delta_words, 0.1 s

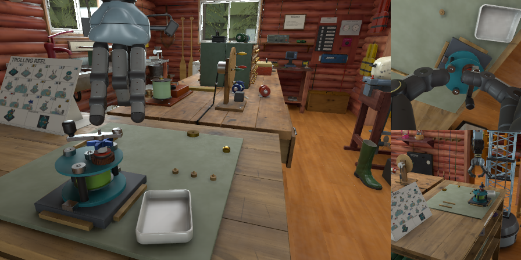R -132 115 455, 1 100 0, 13 0 -99, 16, tips 0 -21 158, 30 123 159, 0 19 160, -30 119 162. Camera 1223, 0 35 93, 100 -1 0

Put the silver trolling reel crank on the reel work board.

R left 40 up 1 near 32 cw 5 open 1t500500500i500502498m500501500r500506494
